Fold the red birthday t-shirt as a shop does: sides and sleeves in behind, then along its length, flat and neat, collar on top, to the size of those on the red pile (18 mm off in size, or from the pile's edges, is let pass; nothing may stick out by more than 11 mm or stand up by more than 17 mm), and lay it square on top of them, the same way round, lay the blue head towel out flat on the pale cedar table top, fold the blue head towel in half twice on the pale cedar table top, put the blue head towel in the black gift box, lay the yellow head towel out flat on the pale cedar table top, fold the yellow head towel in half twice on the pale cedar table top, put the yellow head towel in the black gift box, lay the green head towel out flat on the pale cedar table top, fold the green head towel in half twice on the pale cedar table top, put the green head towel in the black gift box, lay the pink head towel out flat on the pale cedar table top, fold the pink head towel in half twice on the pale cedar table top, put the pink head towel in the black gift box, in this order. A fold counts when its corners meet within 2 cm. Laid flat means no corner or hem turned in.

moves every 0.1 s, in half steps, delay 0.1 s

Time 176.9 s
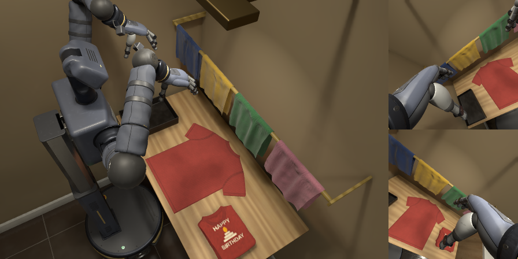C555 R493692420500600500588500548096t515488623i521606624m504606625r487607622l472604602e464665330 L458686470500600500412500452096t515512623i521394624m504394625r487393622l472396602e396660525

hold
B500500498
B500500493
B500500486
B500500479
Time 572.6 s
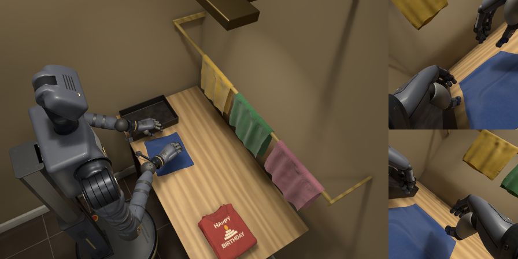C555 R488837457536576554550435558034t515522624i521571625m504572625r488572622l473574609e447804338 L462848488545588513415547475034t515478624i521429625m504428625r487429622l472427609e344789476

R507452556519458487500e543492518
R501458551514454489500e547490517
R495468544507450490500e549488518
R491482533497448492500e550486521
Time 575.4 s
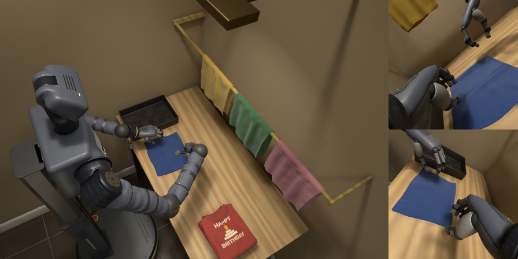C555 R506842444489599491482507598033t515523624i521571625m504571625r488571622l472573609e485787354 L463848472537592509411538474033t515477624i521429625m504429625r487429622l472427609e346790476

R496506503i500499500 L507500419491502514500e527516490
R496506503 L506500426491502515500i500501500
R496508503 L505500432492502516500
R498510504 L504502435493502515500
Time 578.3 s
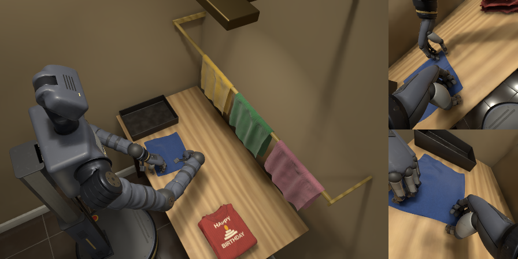C555 R505863445490599491482507598029t515525624i521569625m504569625r488570622l472572609e480790362 L465863433496599486404493473030t515476624i521431625m504431625r487430622l473427609e369802464

L500504500
R500502500m499501500 L500504500
L500504500
hold
Lm500499501
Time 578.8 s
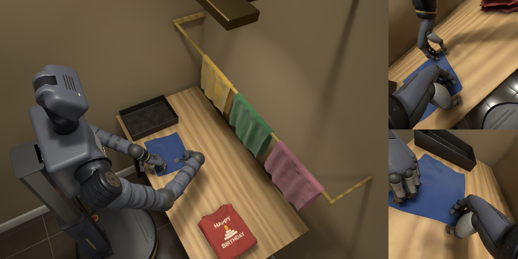C555 R505863446490599491482507598029t515525624i521569625m504569625r488570622l472572609e480790362 L465864433497599486404493473029t515476624i521431625m504431625r487430622l473427609e369802464

Rm500501501
hold
R502502496500502500500 L498504499
R505504489500504500500m500502501 L500504496500502500500
R508504482499504502500 L503504493m500498501
R510504474499506502500 L504506491
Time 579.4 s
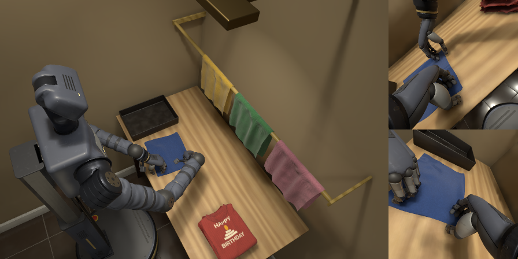C555 R505863444489599491484507598030t515525624i521569625m504570625r488570622l472572609e480790360 L465864433497599487404494474029t515476624i521431625m504432625r487430622l473427609e369802463

R512506466500510500500 L506506487499502502500m500498502
R513506458500512500500 L507504485m500497502
R513506453497512501500 L508504484499504502500r500501500
R512506450497512501500 L508506484m500496502
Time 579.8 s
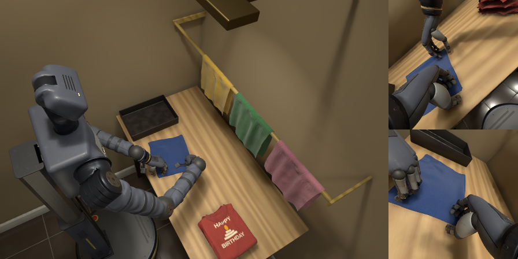C555 R508863436489599493491507599030t515525624i521569625m504570625r488570622l472572609e479792352 L467864430497599487403494475029t515476624i521431625m504432625r487430622l473427609e371803462

R510506450497514501500 L507506485499504502500
R508506449497514501500m500499500 L507504485m500495502
R506506450499514502500 L506504487499502502500
R506506450500514500500 L506506487500504500500m500495502
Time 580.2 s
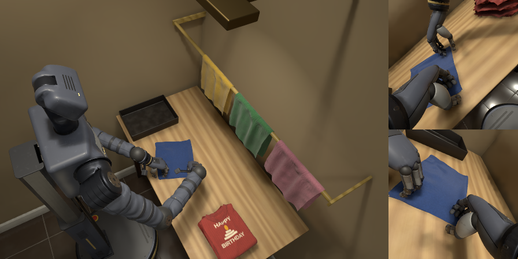C555 R510863427488599494501507600030t515525624i521569625m504570625r488570622l472572609e478793341 L468864427496599487403493477029t515476624i521431625m504432625r487431622l473427609e373803461

R503506451498514499500 L505506485m500495502
R499506449497514501500 L503504484499504502500
R496506447499516502500 L502504486m500494502
R492506446499516502500 L502506486499502502500m500495502
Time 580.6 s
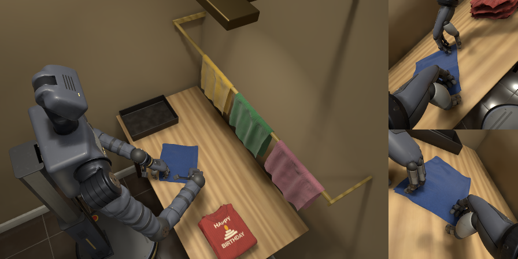C555 R510863418488599495511507599029t515525624i521569625m504569625r488570622l472572609e475794333 L469864425496599487402494479029t515476624i521431625m504431625r487431622l473427609e374803460

R488506446497516501500 L500506485499504502500
R483506446497518501500 L497506483
R481506447499518502500m500500501 L497504483499504502500
R479506446499518502500 L495504482
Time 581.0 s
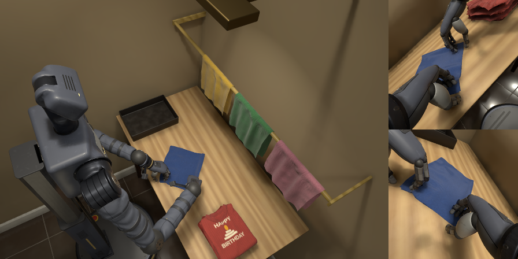C555 R507863407487599497523506597029t515525624i521569625m504569625r488570622l472572609e470794322 L469864422496599487402494481030t515476624i521431625m504429626r487431622l473427609e375804458

R475508449497518501500 L494506484m500497501
R472508452497518501500 L493506486499502502500m500498501
R468508454499518502500 L493506488499504502500m500499501
R467508456499518502500 L491506487
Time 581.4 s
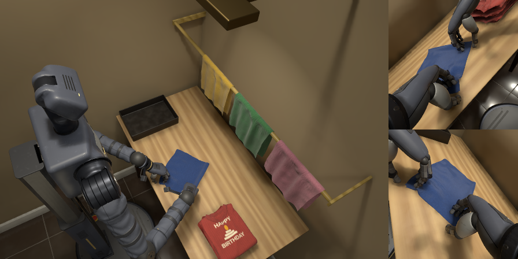C555 R503863397487599498536506593029t515525624i521569625m504569625r488570622l472572609e463793311 L469863419496599487402494483031t515476624i521431625m504428626r487431622l473427609e375804457

R465508457496518503500 L489506486499502502500m500500501
R461508460496518503500 L488506488499502502500
R459508461499518502500 L488504488499504502500m500501500
R456508462499518502500 L487504490
